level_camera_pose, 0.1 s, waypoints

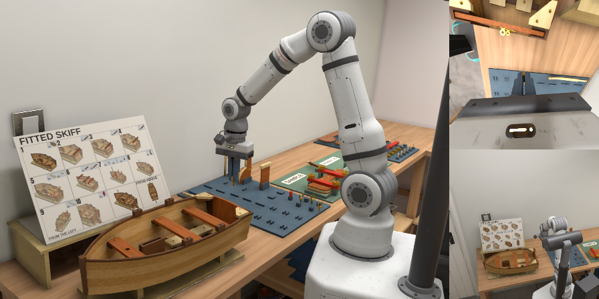R 46 509 1309, 0 100 0, -88 0 48, 4. Camera 698, 1 30 95, 100 -4 0
R512627577500600500412500548004

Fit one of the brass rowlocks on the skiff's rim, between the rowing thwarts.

R496622567500600500417500556000
